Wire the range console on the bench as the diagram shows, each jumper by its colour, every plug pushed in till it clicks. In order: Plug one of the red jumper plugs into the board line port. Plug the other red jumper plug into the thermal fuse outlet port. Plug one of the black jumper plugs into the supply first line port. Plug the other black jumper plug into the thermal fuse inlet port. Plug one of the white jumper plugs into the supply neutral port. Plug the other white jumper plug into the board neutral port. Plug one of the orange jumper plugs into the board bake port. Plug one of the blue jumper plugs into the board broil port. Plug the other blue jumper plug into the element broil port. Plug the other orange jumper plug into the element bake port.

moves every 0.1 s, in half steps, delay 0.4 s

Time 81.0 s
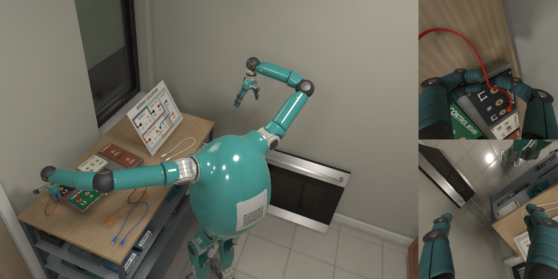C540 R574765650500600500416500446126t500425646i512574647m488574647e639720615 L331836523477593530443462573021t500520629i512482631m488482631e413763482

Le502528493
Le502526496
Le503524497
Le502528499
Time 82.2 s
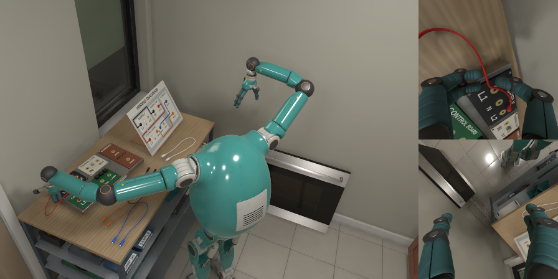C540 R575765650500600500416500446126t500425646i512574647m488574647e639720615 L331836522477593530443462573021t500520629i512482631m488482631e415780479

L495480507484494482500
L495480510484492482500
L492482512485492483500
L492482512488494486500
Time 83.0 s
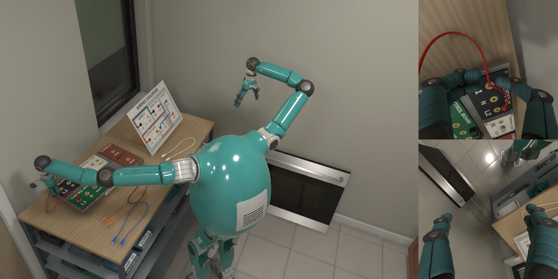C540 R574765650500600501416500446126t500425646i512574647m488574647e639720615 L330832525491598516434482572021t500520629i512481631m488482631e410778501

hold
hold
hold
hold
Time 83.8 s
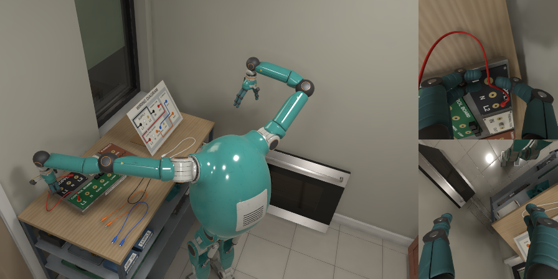C540 R575765650500600500416500446126t500425646i512574647m488574647e639719614 L331829526494599514433486573021t500520629i512481631m488482631e409769514

L481508482512500511500e500540433
L482506476516498515500
L488496481520500517500
L494486487518502514500
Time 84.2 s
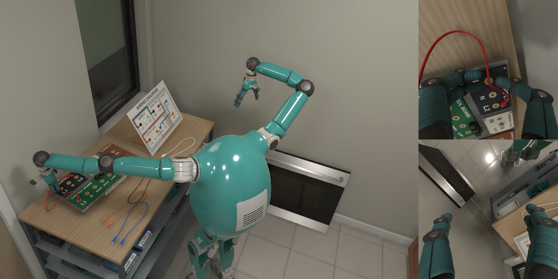C540 R575765650500600501416500446126t500425646i512574647m488574647e639719614 L331829526493599514433485573021t500520629i512481631m488482631e409769514

L493472492513500512500
L499466498508500506500
L501462502
L504462505
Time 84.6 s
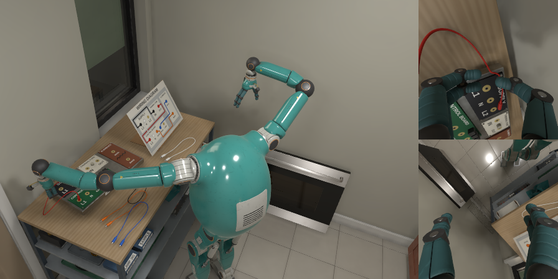C540 R574765650500600501416500446126t500425646i512574647m488574647e639720614 L327830521483595526435469570021t500520629i512481631m488482631e410778496

L507464505
L507472505
L503476503
L503486503
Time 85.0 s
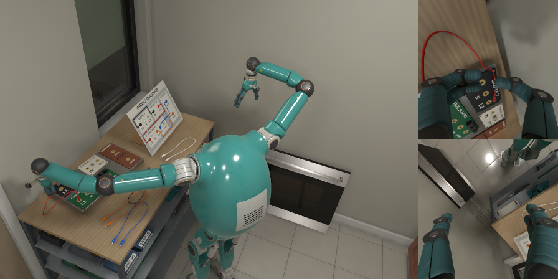C540 R574765650500600500416500446126t500425646i512574647m488574647e639720614 L327822522479593531437463568021t500520629i512481631m488482631e412777489

L501496502
hold
hold
hold
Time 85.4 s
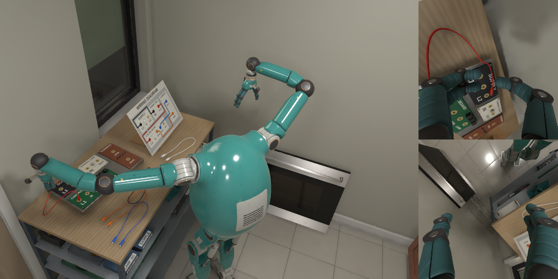C540 R575765650500600501416500446126t500425646i512574647m488574647e639720614 L328816522479593531437463568021t500520629i512481631m488482631e412774488

Le500490494
Le502480490
Le502476490
Le502476493
Le500476494
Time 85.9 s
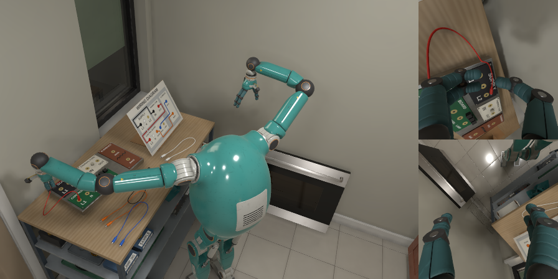C540 R574765650500600501416500446126t500425646i512574647m488574647e639720614 L328816523479593531437463568021t500520629i512481631m488482631e412774488

Le502476496
Le499478498
hold
L500502500e503482500
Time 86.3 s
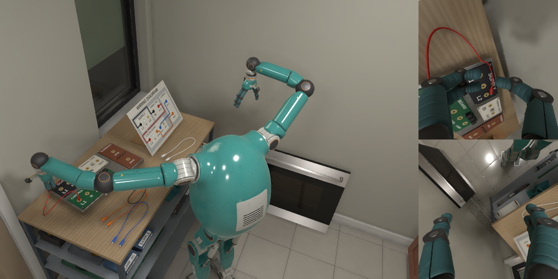C540 R575765650500600501416500446126t500425646i512574647m488574647e639720614 L328816523479593531437463568021t500520629i512481631m488482631e412770486

Le501474502
hold
Le500486503
Le503476503
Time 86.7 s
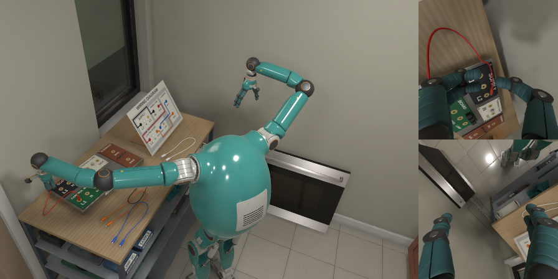C540 R575765650500600500416500446126t500425646i512574647m488574647e639720615 L328816523479593531437463568021t500520629i512481631m488482631e412765486

hold
Le501484504
hold
Le503486503
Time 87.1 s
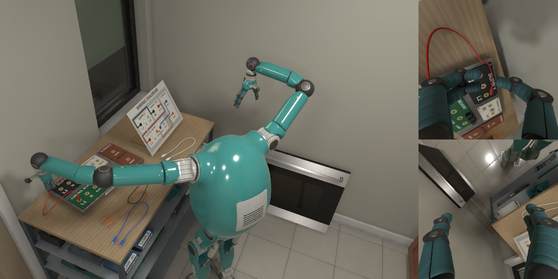C540 R574765650500600500416500446126t500425646i512574647m488574647e639720615 L328816523479593531437463568021t500520629i512481631m488482631e412761486

Le501482507
hold
Le502486506
hold
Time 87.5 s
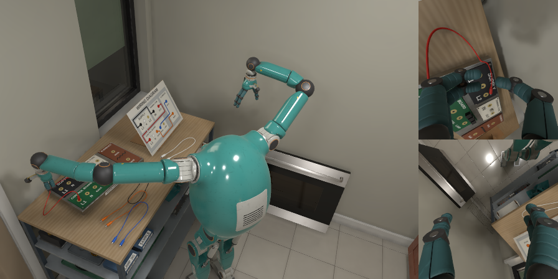C540 R574765650500600501416500446126t500425646i512574647m488574647e639720614 L328816523479593531437463568021t500520629i512481631m488482631e412757487

Le502488506
Le501486510
Le501486510
L500502500e501486510
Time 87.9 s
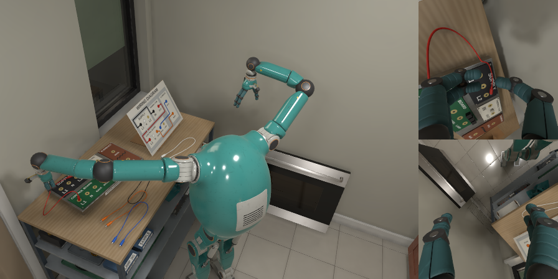C540 R575765650500600501416500446126t500425646i512574647m488574647e639720614 L328816523479593531437463568021t500520629i512481631m488482631e413754488

Le501488510
Le502486511
hold
hold
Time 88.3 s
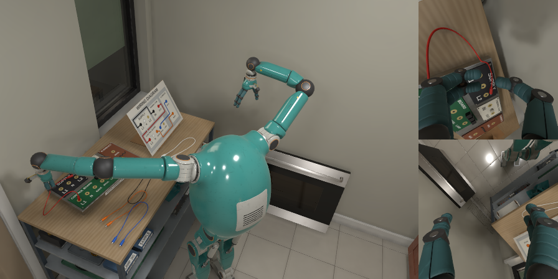C540 R574765650500600500416500446126t500425646i512574647m488574647e639719614 L328816523479593531437463568021t500520629i512481631m488482631e413751490

hold
hold
L513502497486492502500
L524502495470486505500
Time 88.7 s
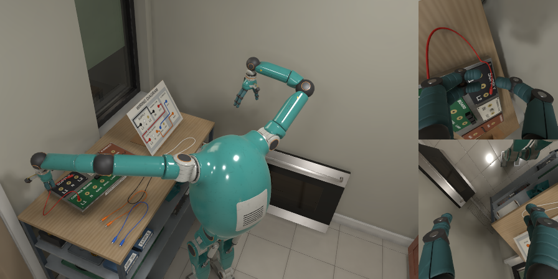C540 R575765650500600501416500446126t500425646i512574647m488574647e639719614 L328816523479593531437463568021t500520629i512481631m488482631e413749492

L524502500463484509500e511474482
L520508504457482509500e501492507
L514510507453482507500e492502531
L512510508453482507500
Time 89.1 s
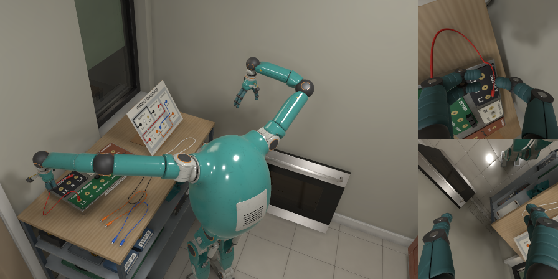C540 R574765650500600501416500446126t500425646i512574647m488574647e639719614 L329816522477595523434468568021t500520629i512481631m488482631e413747491

L513514502451482505500
L514508498454480503500
L521506487460474500500e491518556
L527502473472468498500
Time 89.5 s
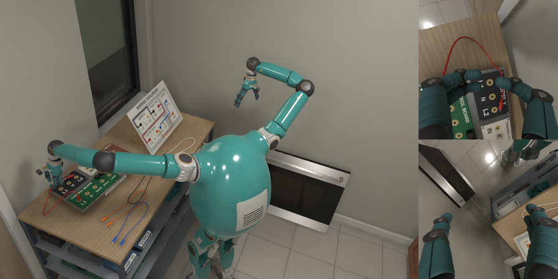C540 R574765650500600501416500446126t500425646i512574647m488574647e639719614 L334818522471595488427486567021t500520629i512481631m488482631e414744491

L537478457493464495500
L543448446513460491500
L545428445526464488500
L541420456531470486500
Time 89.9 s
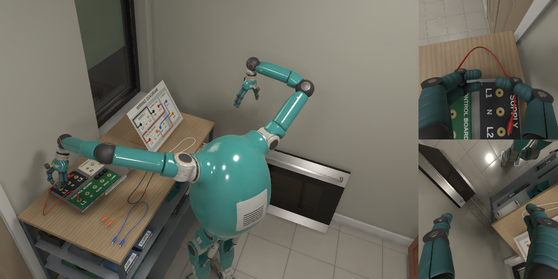C540 R575765650500600500416500446126t500425646i512574647m488574647e639720615 L338820520475585455417505555021t500520629i512481631m488482631e411746505

L532432469526476490500
L523450480520482493500
L512474489512492495500
hold
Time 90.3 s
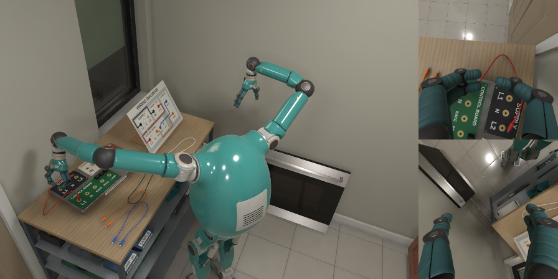C540 R575765650500600501416500446126t500425646i512574647m488574647e639720615 L347807509493591460405506531021t500520629i512481631m488482631e414743496

hold
hold
B498501497
B493505488
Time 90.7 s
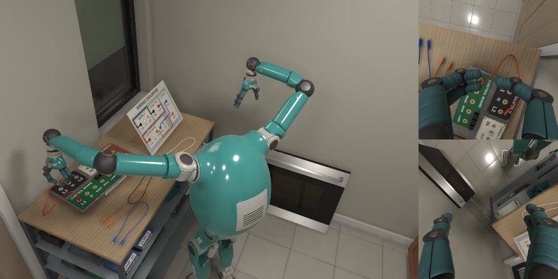C540 R575765650500600500416500446126t500425646i512574647m488574647e639720615 L352798505501596472403507522021t500520629i512481631m488482631e417740486

B485512476
B477519463
B469525452
B464529444
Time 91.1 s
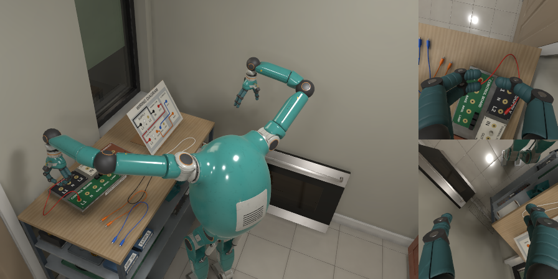C540 R575765650500600500416500446126t500425646i512574647m488574647e639720614 L351798507501596472403507523021t500520629i512481631m488482631e417740486

B460533436
B458536430
B456538427
B455538427
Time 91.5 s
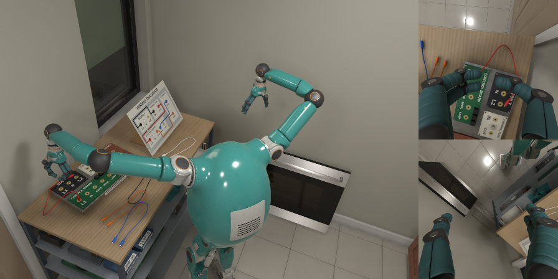C540 R587765631500600500410500457126t500425646i512574647m488574647e645720592 L347798516497596472406507534021t500520629i512481631m488482631e411740488

B456537429
B459535433
B463531439
B468527447
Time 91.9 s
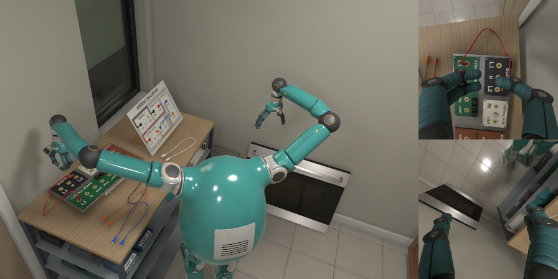C540 R603765595500600501403500477126t500425646i512574647m488574647e651720546 L344798534491596473416507554021t500520629i512481631m488482631e400740493

B474521457
B480516468
B488509481
hold
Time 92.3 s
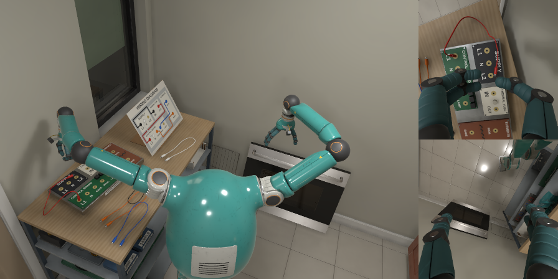C540 R609765559500600501400500497126t500425646i512574647m488574647e647720500 L344798551486596475428507569021t500520629i512481631m488482631e390740500

hold
hold
hold
hold
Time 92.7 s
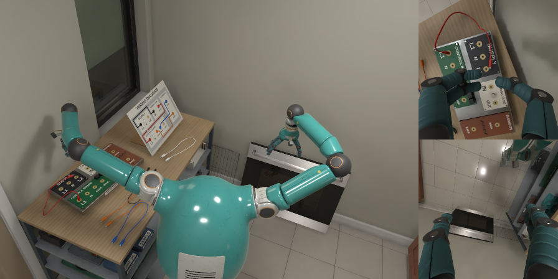C540 R610765543500600501400500506126t500425646i512574647m488574647e642720478 L345798558484596477434507575021t500520629i512481631m488482631e386740504

hold
hold
hold
hold
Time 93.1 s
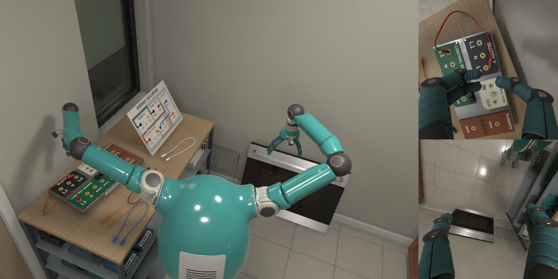C540 R611765544500600501400500505126t500425646i512574647m488574647e642720478 L345798558484596477434507575021t500520629i512481631m488482631e387740504

hold
L501508523494498505500
L502516541494496508500
L500522521508496493500
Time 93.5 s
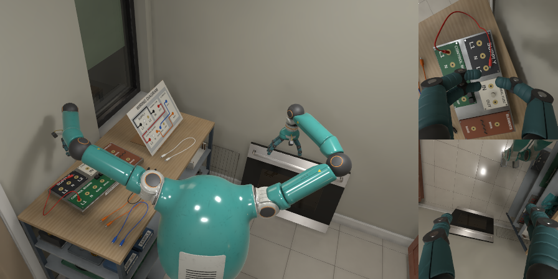C540 R611765544500600501400500505126t500425646i512574647m488574647e642720478 L345798558484596477434507575021t500520629i512481631m488482631e386740504

L494528484524496473500
L488540462534496463500
L488554462535496461500
L488572471533496465500
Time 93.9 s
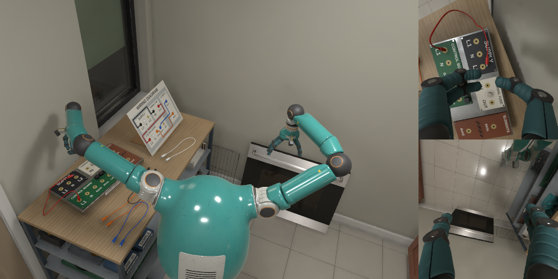C540 R611765544500600501400500505126t500425646i512574647m488574647e642720478 L345801563482595474433507574021t500520629i512481631m488482631e389741511

L489586478529496469500
L491584484521496479500
L495568491514498488500
L497538497
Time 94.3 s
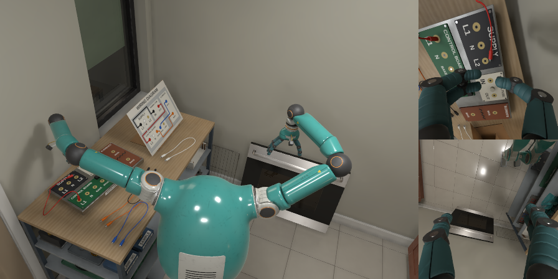C540 R610765544500600501400500505126t500425646i512574647m488574647e642720478 L344811557509600498432508573021t500520629i512481631m488482631e384744500

hold
hold
hold
hold
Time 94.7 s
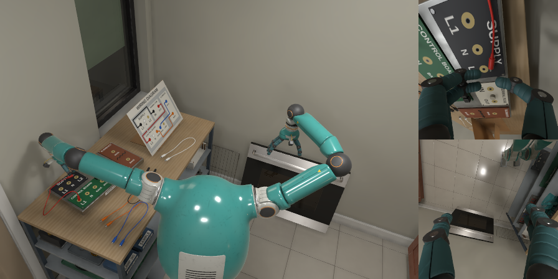C540 R610765544500600501400500505126t500425646i512574647m488574647e642720478 L342827554522597511432507573021t500520629i512481631m488482631e382749499

hold
L496522498502502499500
L490544495
L492546494
L496538498
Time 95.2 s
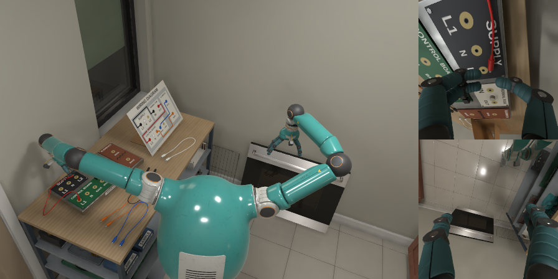C540 R611765544500600501400500505126t500425646i512574647m488574647e642720478 L342828554522597511432507573021t500520629i512481631m488482631e382750499

L499530498
L500522500
L500512500
hold
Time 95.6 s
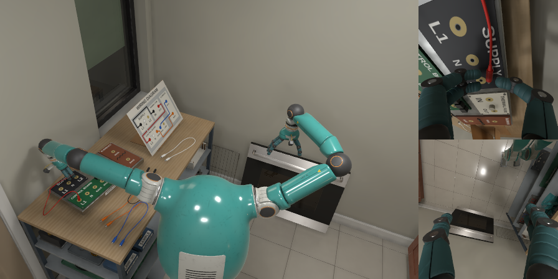C540 R610765544500600501400500505126t500425646i512574647m488574647e642720478 L341836553523597512432507573021t500520629i512481631m488482631e383753502

hold
Lt500500501
Lt500496501i500503502m500504500
Lt500495501m500505500
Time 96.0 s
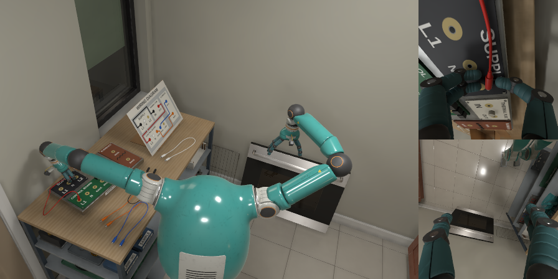C540 R611765544500600501400500505126t500425646i512574647m488574647e642720478 L341839553523597512432507573021t500520629i512482629m488482631e383755504

Li500504502m500505500
Lt500497501i500504502m500505500
Lt500498501m500505500
Lt500497500i500504501m500505499
Lt500502500i500504501m500500499
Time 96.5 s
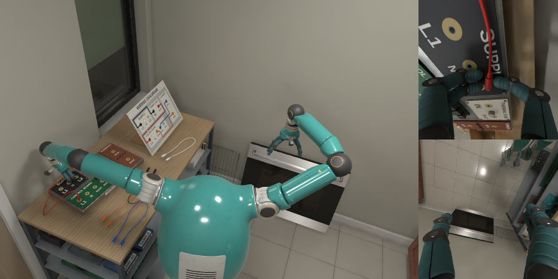C540 R611765544500600501400500505126t500425646i512574647m488574647e642720478 L341839553522597512432507573014t500516629i512484629m488485631e383755504

hold
Lt500498499i500500501m500503499
Lt500490495i500504498m500509496
Lt500484490i500509495m500514492
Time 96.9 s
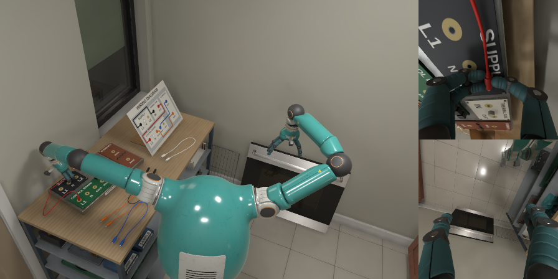C540 R611765544500600501400500505126t500425646i512574647m488574647e642720478 L341839553522597512432507573007t500513629i512488629m488489631e383755504

Lt500483489i500512494m500515491
hold
hold
L508472515495502504500t500483488i500513494m500516491
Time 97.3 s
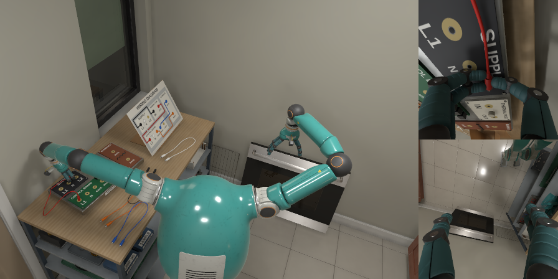C540 R611765544500600501400500505126t500425646i512574647m488574647e642720478 L341839553522597512432507573006t500513628i512489628m488490630e383755504

L518440530489504509500
L520432535480506520500t500484490i500512494m500515492
L518444535471508531500t500487492i500509495m500513493
L513456536468510536500i500510495
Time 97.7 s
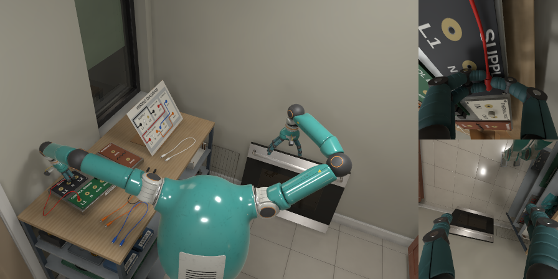C540 R611765544500600501400500505126t500425646i512574647m488574647e642720478 L341839553522597511432507573005t500512629i512490629m488490630e383755504

L511464533466510537500t500486491m500514493
L509470529468508539500t500487492m500513493
L510474526469510538500
L511476525469510538500
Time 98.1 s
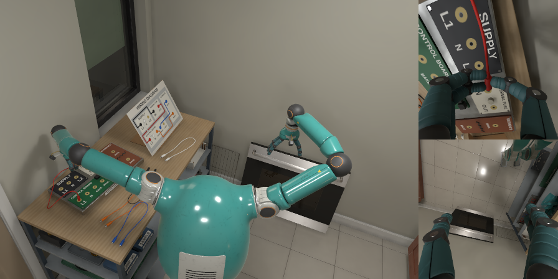C540 R611765544500600501400500505126t500425646i512574647m488574647e642720478 L345825561505600494435508576004t500512629i512490630m488490631e384749505

L513480524468510539500
L513482524469512540500
L511484522471512539500
L512486519472512538500e530518546
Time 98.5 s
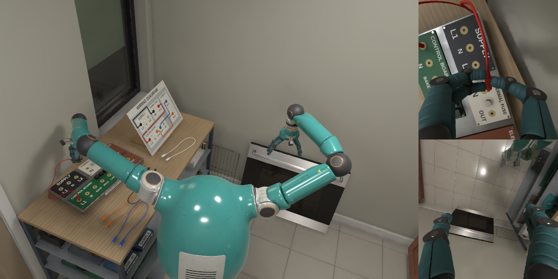C540 R611765544500600501400500505126t500425646i512574647m488574647e642720478 L346819567475593471439508579004t500512629i512490630m488490631e390746516

L512488519473514539500e527522540
L514488519478518535500e522512531
L521486524484524527500
L532488528492534515500
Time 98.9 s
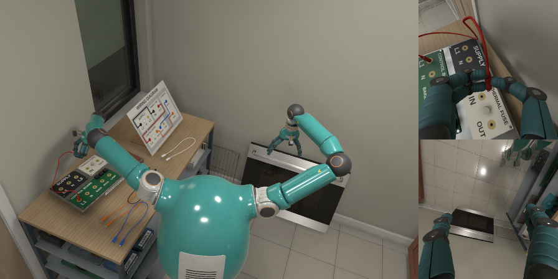C540 R611765544500600501400500505126t500425646i512574647m488574647e642720478 L348814571447572456443509582004t500512629i512490630m488490631e397746528

L543490531497544505500
L549500534496544511500
L551512537494540521500e508506512
L550542533492528531500e525536537
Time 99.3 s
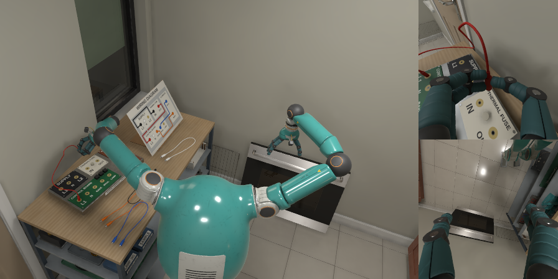C540 R611765544500600500400500505126t500425646i512574647m488574647e642720478 L351811576425551458456509589004t500512629i512490630m488490631e402748534

L540568524494516532500
L523576514497508521500
L507566502499502508500
L500536497
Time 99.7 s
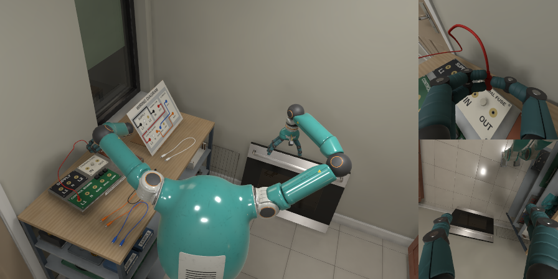C540 R611765544500600501400500505126t500425646i512574647m488574647e642720478 L362812584410540482484509598004t500512629i512490630m488490631e402745533

L499512498500500500500
hold
L500500500
hold
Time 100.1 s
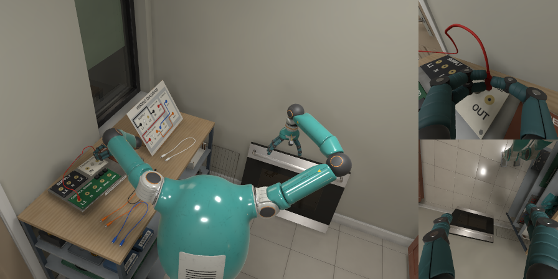C540 R611765544500600501400500505126t500425646i512574647m488574647e642720478 L366826587405527486488509599004t500512629i512490630m488490631e409757543

hold
hold
hold
hold
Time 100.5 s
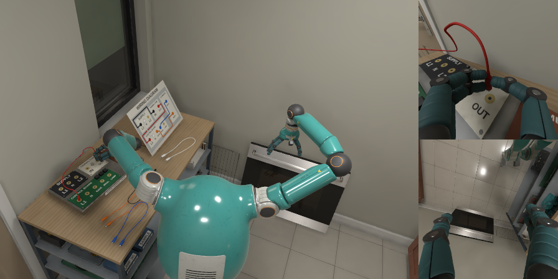C540 R611765544500600501400500505126t500425646i512574647m488574647e642720478 L366827587405527486488509599004t500512629i512490630m488490631e409758543

hold
hold
hold
hold
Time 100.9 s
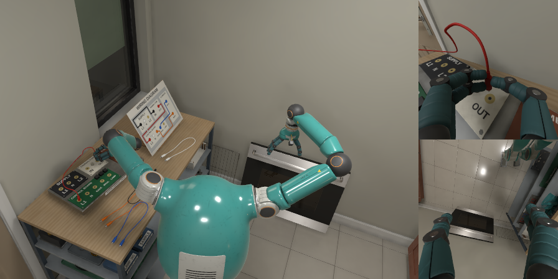C540 R611765544500600501400500505126t500425646i512574647m488574647e642720478 L366827587405527486488509599004t500512629i512490630m488490631e409758543

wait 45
L504512502501500507500
L508524503501502513500
L505526503499502511500
L501520502
L500518500
L502518499
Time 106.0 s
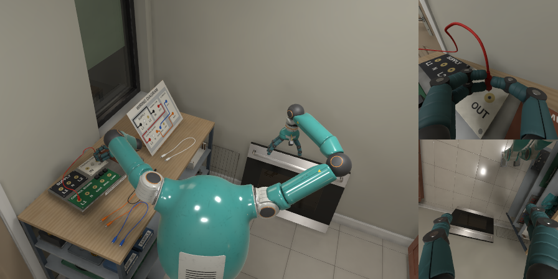C540 R611765544500600501400500505126t500425646i512574647m488574647e642720478 L366828587404524486488508599004t500512629i512490630m488490631e410759544

L502516499500500497500
L503516497499500496500
L506518498t500485490i500511494m500515492
L506522498497502497500t500483488i500513493m500516491
